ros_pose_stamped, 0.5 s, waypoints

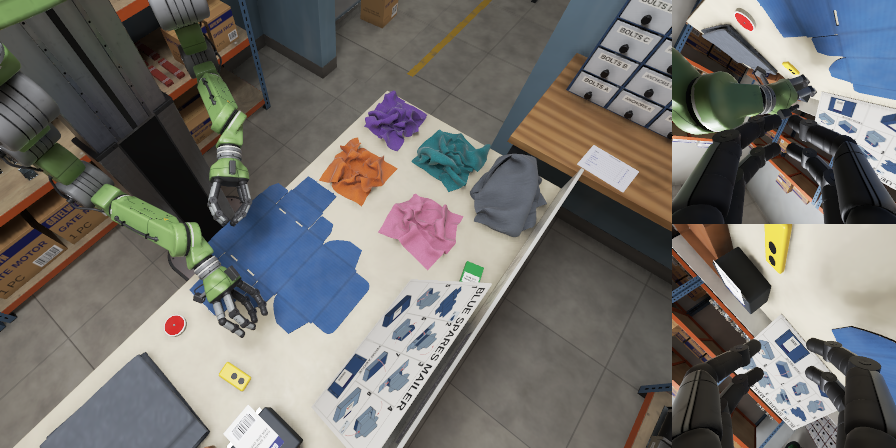R 545 -205 914, 89 -17 -41, -21 65 -73, 50, tips 18 -33 146, 18 33 146, -18 33 146, -18 -33 146. L 367 -59 1013, 60 -74 -30, 61 67 -41, 6, tips 18 11 147, 18 -11 147, -18 -11 146, -18 11 146. Base. Camera 839 -229 1806, -29 35 -89, 80 60 -2
right_pose: {position: {x: 0.5454, y: -0.2048, z: 0.9143}, orientation: {x: -0.305, y: 0.784, z: -0.288, w: 0.458}}
right_gripper: {position: 0.0496}
right_thumb: {thumb_x: 0.0184, thumb_y: -0.0327, thumb_z: 0.1462}
right_index: {index_x: 0.0184, index_y: 0.0329, index_z: 0.1465}
right_middle: {middle_x: -0.0184, middle_y: 0.0329, middle_z: 0.1465}
right_ring: {ring_x: -0.0184, ring_y: -0.0330, ring_z: 0.1465}
left_pose: {position: {x: 0.3674, y: -0.0586, z: 1.0127}, orientation: {x: 0.175, y: 0.788, z: -0.365, w: 0.464}}
left_gripper: {position: 0.0062}
left_thumb: {thumb_x: 0.0184, thumb_y: 0.0114, thumb_z: 0.1467}
left_index: {index_x: 0.0184, index_y: -0.0107, index_z: 0.1465}
left_middle: {middle_x: -0.0184, middle_y: -0.0112, middle_z: 0.1463}
left_ring: {ring_x: -0.0184, ring_y: 0.0111, ring_z: 0.1463}
base: {forward: 0.0000, left: 0.0000, turn_left: 0.000}

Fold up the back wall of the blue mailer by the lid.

right_pose: {position: {x: 0.5506, y: -0.2056, z: 0.9179}, orientation: {x: -0.307, y: 0.778, z: -0.291, w: 0.465}}
right_gripper: {position: 0.0501}
right_thumb: {thumb_x: 0.0184, thumb_y: -0.0329, thumb_z: 0.1462}
right_index: {index_x: 0.0184, index_y: 0.0327, index_z: 0.1465}
right_middle: {middle_x: -0.0184, middle_y: 0.0327, middle_z: 0.1465}
right_ring: {ring_x: -0.0184, ring_y: -0.0328, ring_z: 0.1465}
left_pose: {position: {x: 0.3238, y: 0.0205, z: 0.9584}, orientation: {x: 0.327, y: 0.864, z: -0.135, w: 0.359}}
left_gripper: {position: 0.0064}
left_index: {index_x: 0.0184, index_y: -0.0110, index_z: 0.1467}
left_middle: {middle_x: -0.0184, middle_y: -0.0110, middle_z: 0.1467}
left_ring: {ring_x: -0.0184, ring_y: 0.0110, ring_z: 0.1467}
